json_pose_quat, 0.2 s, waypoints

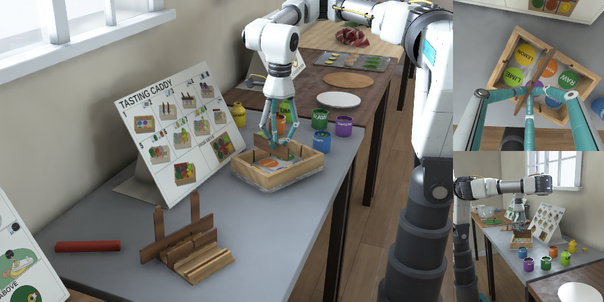R 382 -163 103, 0 0 -100, -67 -74 0, 0, tips 0 -7 199, 4 5 198, -4 5 198. Base. Camera 321 1087 693, 14 -89 -44, -99 -16 0
{"arm": {"position": [0.382, -0.163, 0.103], "rotation": [0.002, 0.934, -0.358, 0.001], "gripper": 0.000, "thumb": [0.000, -0.007, 0.199], "index": [0.004, 0.005, 0.198], "middle": [-0.004, 0.005, 0.198]}, "base": [0.000, 0.000, 0.000]}

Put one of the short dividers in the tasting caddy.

{"arm": {"position": [0.385, -0.160, 0.087], "rotation": [-0.012, 0.934, -0.358, 0.006], "gripper": 0.027, "thumb": [0.000, 0.015, 0.189], "index": [-0.019, -0.012, 0.186], "middle": [0.020, -0.011, 0.186]}}
